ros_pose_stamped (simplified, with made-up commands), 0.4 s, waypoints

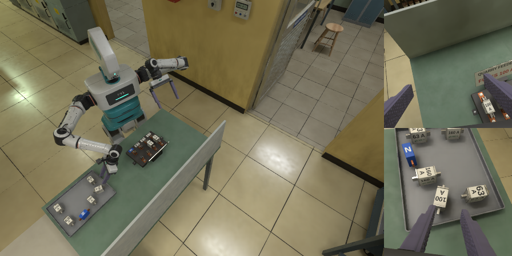R 493 -381 106, -9 -55 -83, -99 16 1, 46. L 433 201 372, 62 0 -79, 0 -100 0, 128. Base. Camera 1267 -316 1358, -46 40 -79, 64 77 2
right_pose: {position: {x: 0.4933, y: -0.3810, z: 0.1061}, orientation: {x: 0.622, y: -0.727, z: 0.186, w: 0.223}}
right_gripper: {position: 0.0456}
left_pose: {position: {x: 0.4327, y: 0.2009, z: 0.3724}, orientation: {x: -0.946, y: 0.003, z: -0.325, w: 0.000}}
left_gripper: {position: 0.1280}
base: {forward: 0.0000, left: 0.0000, turn_left: 0.000}

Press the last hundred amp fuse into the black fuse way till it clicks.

right_pose: {position: {x: 0.5012, y: -0.4248, z: 0.0840}, orientation: {x: 0.601, y: -0.743, z: 0.183, w: 0.230}}
left_pose: {position: {x: 0.4327, y: 0.2010, z: 0.3723}, orientation: {x: -0.946, y: 0.002, z: -0.325, w: 0.001}}
